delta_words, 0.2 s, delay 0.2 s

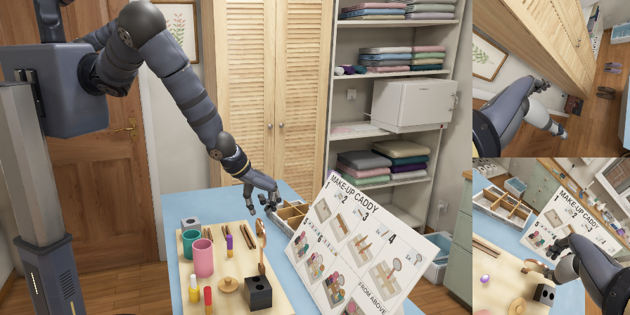R 55 418 797, 0 100 0, 97 0 22, 25, tips 15 27 124, 23 67 125, 6 66 125, -10 40 66, -21 39 60. L -330 55 1554, 0 100 0, -49 0 -87, 96, tips 15 12 123, 21 -106 124, 4 -106 125, -13 -107 122, -28 -104 102. Base. Camera 632, -1 32 95, 100 3 0

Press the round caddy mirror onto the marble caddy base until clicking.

R down 14 open 1t500500500r500500500l500500500 L right 0 B500500500
